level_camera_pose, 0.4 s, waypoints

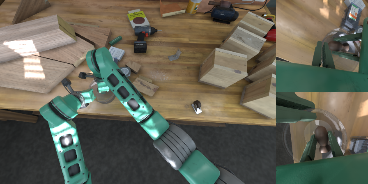R -197 552 239, -26 96 -4, -28 -4 96, 36. L -251 528 221, -3 78 62, 97 -12 20, 6. Base. Head -12 68. Camera 596, 0 93 37, 100 0 0
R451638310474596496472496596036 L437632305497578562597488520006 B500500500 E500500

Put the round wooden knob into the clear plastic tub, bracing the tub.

R451644310473596497473496596051 L437632305497578562597488520004 B500499500 E501500
